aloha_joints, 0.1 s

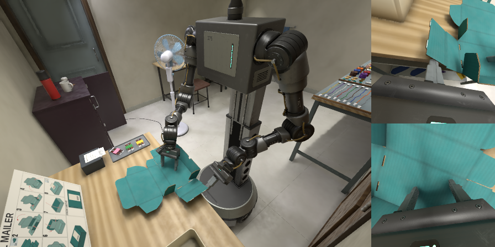R joints 13 2 -37 80 -20 -68 25, 472 -21 817, 29 18 -94, 53 -85 0, 76. L joints -23 16 -25 103 19 -25 10, 388 225 840, 80 -6 -59, -8 -100 0, 0. Torso joints 929. Base. Camera 690 583 1584, -41 -69 -60, -83 56 -8
[-0.396, 0.274, -0.434, 1.806, 0.332, -0.437, 0.167, 0.00, 0.221, 0.034, -0.642, 1.402, -0.346, -1.185, 0.437, 0.69, 0.929, 0.000, 0.000, 0.000]

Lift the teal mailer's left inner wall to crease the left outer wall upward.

[-0.403, 0.241, -0.450, 1.898, 0.375, -0.516, 0.090, 0.00, 0.225, 0.033, -0.646, 1.378, -0.346, -1.171, 0.432, 0.69, 0.928, 0.000, 0.000, 0.000]
